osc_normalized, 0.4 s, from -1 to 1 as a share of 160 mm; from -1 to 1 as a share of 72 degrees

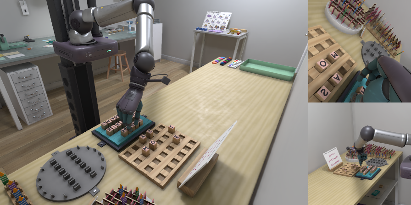R 613 -167 76, -1 0 -100, 25 -97 0, 14, tips 15 26 125, 15 67 125, 6 43 74, -10 40 66, -22 39 59. Camera 1024 -537 503, -55 66 -51, 76 65 2

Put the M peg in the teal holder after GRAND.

[0.248, -0.089, -0.008, 0.002, 0.006, 0.462, 0.71, 0.000, 0.000, 0.000, 0.000, 0.000, 0.000, 0.000, 0.000, 0.000, 0.000, 0.000, 0.000, 0.000, 0.000, 0.000]
